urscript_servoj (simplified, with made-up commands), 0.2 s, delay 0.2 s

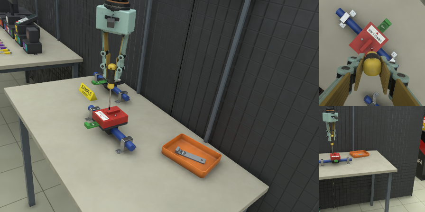R joints 10 43 75 0 62 126, 929 -162 267, 0 0 -100, -69 72 0, 32. Torso joints 157. Base. Camera 526 -1027 651, 54 70 -47, 83 -53 16
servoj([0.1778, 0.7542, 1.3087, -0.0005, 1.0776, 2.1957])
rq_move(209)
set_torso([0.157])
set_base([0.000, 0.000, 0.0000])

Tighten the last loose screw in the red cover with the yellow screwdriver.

servoj([0.1802, 0.7579, 1.3052, 0.0026, 1.0792, 2.8531])
rq_move(222)
set_base([0.000, 0.000, 0.0002])
